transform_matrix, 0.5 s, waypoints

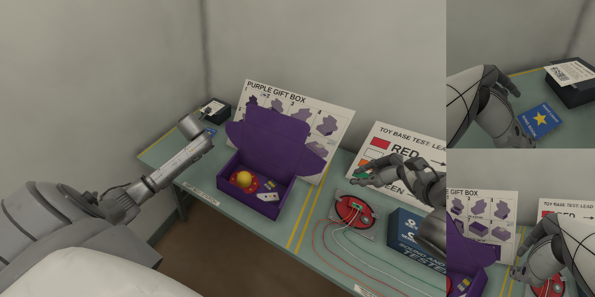R 573 -79 238, 6 57 -82, 99 -11 0, 10, tips 15 32 135, 16 69 135, 7 47 80, -10 44 71. L 653 512 62, 58 -11 -81, -14 -99 3, 50, tips 11 -6 134, 16 -96 135, 7 -47 80, -11 -43 71. Base. Head 33 46. Camera 123 45 659, 58 38 -72, 54 -84 0
right matrix: 0.089 0.994 0.061 0.573 0.815 -0.108 0.569 -0.079 0.573 -0.001 -0.820 0.238; gripper: 0.010; thumb: 0.015 0.032 0.135; index: 0.016 0.069 0.135; middle: 0.007 0.047 0.080; ring: -0.010 0.044 0.071
left matrix: 0.805 -0.143 0.577 0.653 -0.098 -0.989 -0.108 0.512 0.586 0.030 -0.810 0.062; gripper: 0.050; thumb: 0.011 -0.006 0.134; index: 0.016 -0.096 0.135; middle: 0.007 -0.047 0.080; ring: -0.011 -0.043 0.071
base: 0.000 0.000 0.000
head: 0.575 0.796

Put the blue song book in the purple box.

right matrix: 0.089 0.994 0.061 0.572 0.815 -0.108 0.569 -0.080 0.573 -0.001 -0.820 0.239; gripper: 0.011; thumb: 0.015 0.031 0.135; index: 0.016 0.070 0.136; middle: 0.006 0.047 0.079; ring: -0.010 0.043 0.071
left matrix: 0.804 -0.144 0.577 0.695 -0.101 -0.989 -0.106 0.505 0.586 0.026 -0.810 0.018; thumb: 0.011 -0.005 0.134; index: 0.016 -0.095 0.135; middle: 0.007 -0.047 0.079
